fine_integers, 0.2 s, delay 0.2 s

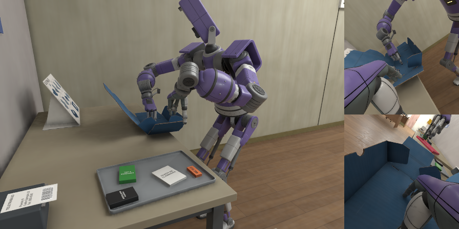R 423 -119 816, 1 0 -100, 28 96 1, 58, tips 15 -3 124, 15 96 126, 6 43 74, -10 40 65. L 489 230 948, -1 -7 -100, 17 98 -7, 96, tips 15 12 123, 24 -105 124, 6 -106 125, -10 -41 66. Base. Camera 1020 978 1230, -53 -80 -29, -83 56 -1
42328,-11857,81609,4509,31021,90,5759,1510,-318,12403,1464,9553,12554,635,4329,7351,-996,4023,6513,48930,23036,94793,-2667,-31215,1097,9600,1483,1174,12286,2377,-10482,12399,637,-10619,12521,-980,-4064,6614,0,0,0

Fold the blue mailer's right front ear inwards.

42121,-12026,83355,4518,31088,-6,7096,1498,-1110,12287,1461,10446,12343,637,4330,7363,-996,4023,6568,47191,13033,95061,-2718,-31227,513,8491,1487,311,12378,2377,-9636,12487,631,-9694,12517,-978,-4065,6606,20,-11,-2
